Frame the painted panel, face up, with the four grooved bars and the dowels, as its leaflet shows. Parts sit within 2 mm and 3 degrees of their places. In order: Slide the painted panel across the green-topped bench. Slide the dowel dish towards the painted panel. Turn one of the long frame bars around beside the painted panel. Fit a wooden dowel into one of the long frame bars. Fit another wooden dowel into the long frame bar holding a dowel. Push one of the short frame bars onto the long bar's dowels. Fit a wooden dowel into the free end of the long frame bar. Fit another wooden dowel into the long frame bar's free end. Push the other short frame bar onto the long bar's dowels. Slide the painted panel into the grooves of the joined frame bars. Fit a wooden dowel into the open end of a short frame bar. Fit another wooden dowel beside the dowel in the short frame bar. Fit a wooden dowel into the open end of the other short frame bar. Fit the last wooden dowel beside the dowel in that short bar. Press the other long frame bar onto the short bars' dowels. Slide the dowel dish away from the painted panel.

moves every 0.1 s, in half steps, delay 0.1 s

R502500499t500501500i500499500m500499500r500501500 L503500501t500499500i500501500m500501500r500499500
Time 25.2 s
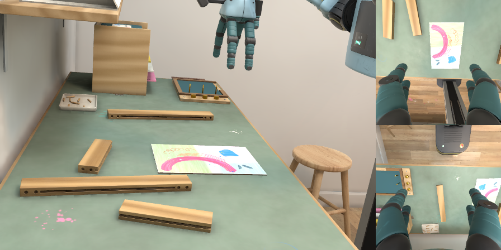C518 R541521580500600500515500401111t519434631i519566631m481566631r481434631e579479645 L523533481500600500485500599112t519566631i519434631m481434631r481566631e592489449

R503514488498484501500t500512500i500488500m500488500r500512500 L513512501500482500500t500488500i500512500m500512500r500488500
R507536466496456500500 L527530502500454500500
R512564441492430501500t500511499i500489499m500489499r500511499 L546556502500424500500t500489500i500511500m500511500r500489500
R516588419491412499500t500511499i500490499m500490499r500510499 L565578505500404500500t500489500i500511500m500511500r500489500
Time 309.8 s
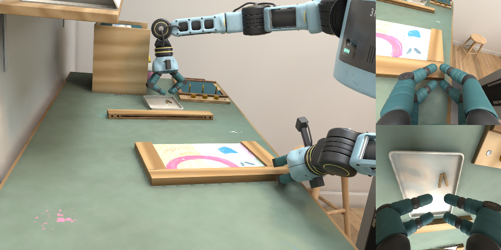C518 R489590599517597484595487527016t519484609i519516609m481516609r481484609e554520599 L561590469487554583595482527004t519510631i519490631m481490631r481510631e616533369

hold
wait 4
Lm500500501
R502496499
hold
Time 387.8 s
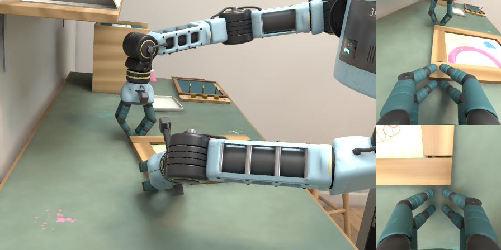C518 R471593516500600500405500470012t519486631i519514631m481514631r481486631e534524558 L492590448481553583594486530004t519510631i519490631m481490631r481510631e577548392

Lm500499501
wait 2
R503498497 Lm500497502
R504498494499500498500
R504498489 L502506506
R505500487 L501508508
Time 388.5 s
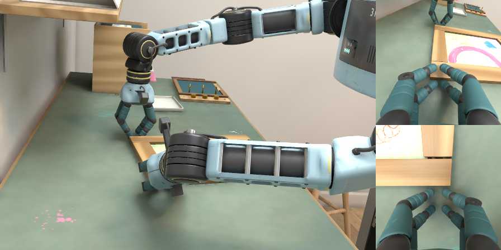C518 R471593516500600500405500470012t519486631i519514631m481514631r481486631e534524558 L492590448481553583594486531004t519510631i519490631m481491630r481510631e577548393

R507500486 L501508513m500496502
R507500486 L502506514r500500499
R507500486 L500506515m500495503
R507500482 L499506518m500494503
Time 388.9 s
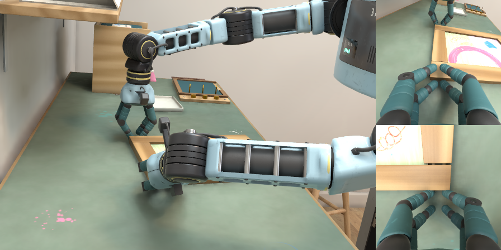C518 R472593514500600500405500470012t519486631i519514631m481514631r481486631e534524557 L491590448481553583594486531004t519510631i519490631m481492630r481510631e577548393

R510500478 L500506520r500500501
R511498474 L499506522m500493503
Rt501500500 Lm500492504
Lm500492504
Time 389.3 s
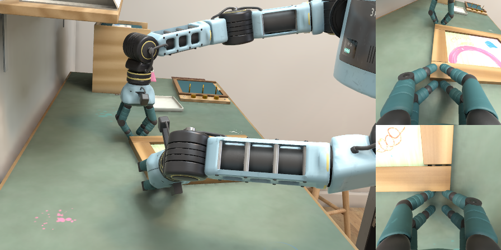C518 R472593514500600501404500471012t518486631i519514631m481514631r481486631e534524556 L491590448481554582594486531004t519510631i519490631m481492630r481510630e577548393

Rt501500500 Lm500491504r500500502
hold
Rt502500500i500499501 Lm500490504
Lm500490504
Lm500490504r500501502
Ri500499500 Lm500489504
Lm500489505r500501503
Rt503500500 Lr500502503
Lm500488505
R511500474i500499499 L497508523
R512500471
R511500469 L496508526505498502500m500487504
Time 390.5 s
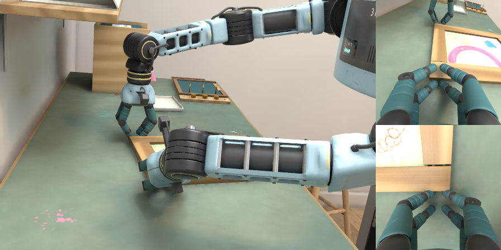C518 R472593513500600501404500471012t518486631i519514631m481514631r481486631e534524556 L492590448482555582594486531004t519510631i519490631m481491631r481509631e577548393

R511500469 Lr500503503
R512500467 Lr500504503
R512500467 L495508528m500486504
Lr500505503
hold
Lr500506503
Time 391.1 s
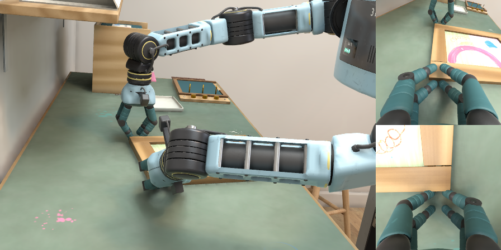C518 R472593513500600501404500471012t518486631i519515631m481514631r481486631e534524555 L492590448481555581594486531004t519510631i519490631m481491630r481509630e577548392

Lm500486505
Ri500498499 Lr500507504
Rt503500500 Lm500485505
Rt504500501 Lr500507504
Ri500498500
Lm500484505r500508504
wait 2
Rt504499499i500497499 Lr500509504
Lm500483506r500509505
L493508529r500510505
R512500467
L494508531
R500500500500500500500 L500500500500500500500
Lm500482505
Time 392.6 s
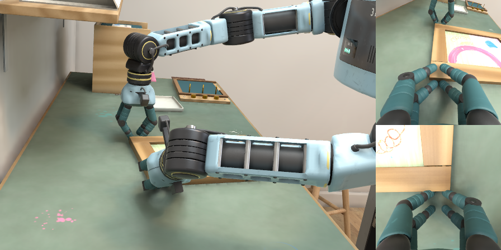C518 R472593513500600502404500471012t518486631i519514631m481514631r481486631e534524555 L491590448481555581594486531004t519510631i519490631m481492631r481509631e577548393

L500500500m500482505
hold
Lm500484504
Rt501500500i500501500 Lm500486503
